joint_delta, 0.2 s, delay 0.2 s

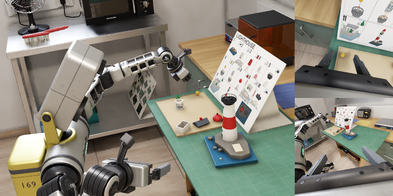R joints 28 74 34 115 -48 89 -15, 304 -285 278, 43 80 -42, 89 -46 5, 110. L joints 96 75 -84 69 -96 65 5, 545 582 65, 59 11 -80, 19 -98 0, 63. Torso joints 226. Base. Camera 334 -1180 927, 0 89 -46, 99 -5 -10

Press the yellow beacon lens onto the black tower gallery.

R500500500500500500500500 L450489489483511440497465 B500500500
